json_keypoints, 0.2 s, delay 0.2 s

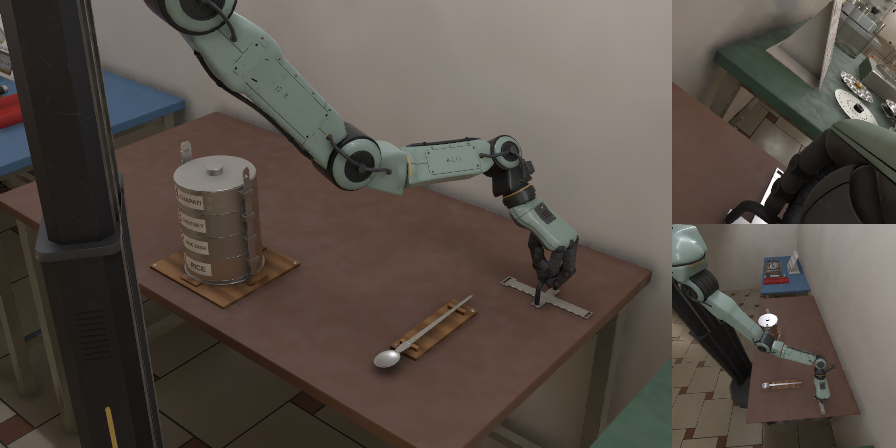R 727 84 57, 0 0 -100, 60 -80 0, 5, tips 20 43 148, 31 68 150, 8 68 150, -13 49 74. Base. Camera 58 -1264 999, 15 86 -49, 98 -19 -2
{"arm": {"points": [726.9, 84.5, 176.6, 719.6, 94.5, 56.6, 734.9, 74.3, 56.7], "thumb": [19.7, 43.4, 148.0], "index": [30.8, 67.9, 149.8], "middle": [7.9, 67.7, 149.5], "ring": [-13.3, 48.5, 73.9]}, "base": [0.0, 0.0, 0.000]}

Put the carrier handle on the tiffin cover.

{"arm": {"points": [727.0, 84.6, 181.5, 721.4, 92.5, 61.5, 733.4, 76.5, 61.5], "thumb": [20.7, 54.8, 144.2], "index": [29.9, 62.4, 147.8], "middle": [7.4, 62.8, 147.0], "ring": [-13.3, 49.9, 69.5]}, "base": [0.2, 0.0, 0.000]}
